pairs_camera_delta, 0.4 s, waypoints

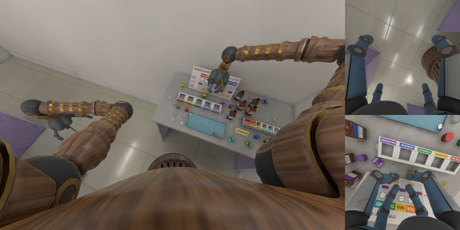R 310 -196 876, 0 45 89, -60 -71 37, 31, tips 0 -25 178, 26 0 179, 0 26 179, -26 0 179. L -681 89 821, 0 44 90, 67 -66 33, 195, tips 0 110 179, 110 0 179, 0 -110 179, -110 0 179. Camera 847, 0 -44 -90

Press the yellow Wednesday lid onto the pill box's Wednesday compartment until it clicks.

R: position x=-115 y=-68 z=+51 rotation rx=+0.5 ry=-2.4 rz=-3.9 grip=-1 thumb thumb_x=+0 thumb_y=+0 thumb_z=+0 index index_x=+0 index_y=+0 index_z=+0 middle middle_x=+0 middle_y=+0 middle_z=+0 ring ring_x=+0 ring_y=+0 ring_z=+0 | L: position x=+0 y=+0 z=+1
